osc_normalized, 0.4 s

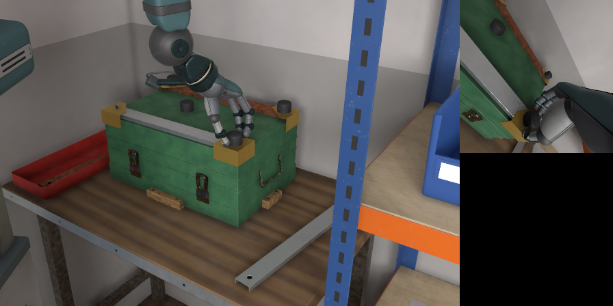R 335 -382 199, -16 -24 -96, 84 -54 0, 38, tips 15 20 124, 21 73 126, 4 73 125. Base. Camera -583 -465 634, 88 9 -46, 9 -100 -1

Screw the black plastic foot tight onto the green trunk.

[0.000, -0.004, -0.001, 0.000, 0.000, 0.000, 0.49, -0.001, 0.041, 0.000, 0.000, -0.055, 0.000, 0.000, -0.046, 0.000, 0.000, 0.000, 0.000]
